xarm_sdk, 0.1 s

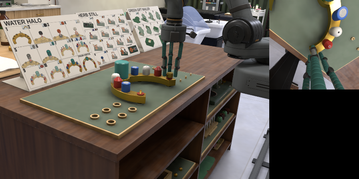R 435 80 76, 0 0 -100, 100 3 0, 37. Base. Camera -85 1132 426, 52 -78 -35, -83 -56 4
arm.set_servo_cartesian([435.2, 79.6, 75.6, -179.8, -0.2, 91.7])
arm.set_gripper_position(243)
base.move(0.0, 0.0, 0.0)

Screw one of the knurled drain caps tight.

arm.set_servo_cartesian([435.5, 79.2, 76.5, -179.9, -0.2, 118.8])
